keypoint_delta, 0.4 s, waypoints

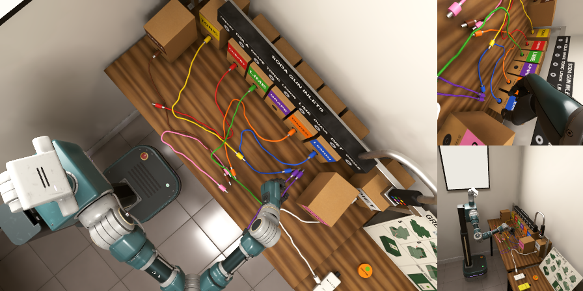R 233 1158 -54, 71 69 17, -40 20 89, 20, tips 15 23 124, 15 71 125, 6 44 74, -10 40 66, -22 39 59. Base. Camera 1338, 1 100 9, 100 -1 0

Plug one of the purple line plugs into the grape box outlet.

R499510551498499523495497512t500500500i500500500m500500500r500500500l500500500 B500500500
